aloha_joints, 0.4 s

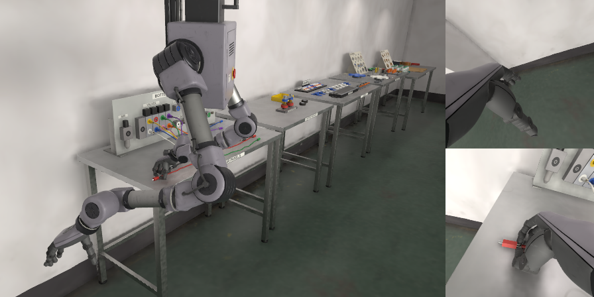R joints -34 4 99 -19 -29 66, 278 -307 -3, 21 29 -94, 74 -67 -4, 2, tips 16 33 108, 22 56 109, 5 44 74, -11 40 66, -27 38 59. L joints -33 29 112 15 -41 16, 311 392 64, 0 0 -100, -100 0 0, 96, tips 15 12 123, 26 -105 124, 5 -106 125, -16 -106 122, -40 -102 103. Torso joints 643. Base. Camera -229 1215 764, 12 -93 -36, -99 -14 2
[-0.578, 0.503, 1.956, 0.253, -0.707, 0.284, 1.00, 0.015, 0.012, 0.123, 0.026, -0.105, 0.124, 0.005, -0.106, 0.125, -0.016, -0.106, 0.122, -0.040, -0.102, 0.103, -0.595, 0.067, 1.735, -0.327, -0.508, 1.158, 0.03, 0.016, 0.033, 0.108, 0.022, 0.056, 0.109, 0.005, 0.044, 0.074, -0.011, 0.040, 0.066, -0.027, 0.038, 0.059, 0.643, 0.000, 0.000, 0.000]

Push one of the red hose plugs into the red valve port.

[-0.579, 0.504, 1.957, 0.253, -0.707, 0.285, 1.00, 0.015, 0.012, 0.123, 0.026, -0.105, 0.124, 0.005, -0.106, 0.125, -0.016, -0.106, 0.122, -0.040, -0.102, 0.103, -0.595, 0.066, 1.730, -0.329, -0.504, 1.159, 0.00, 0.016, 0.035, 0.107, 0.021, 0.051, 0.108, 0.005, 0.044, 0.073, -0.012, 0.041, 0.066, -0.027, 0.037, 0.059, 0.642, 0.000, 0.000, 0.000]
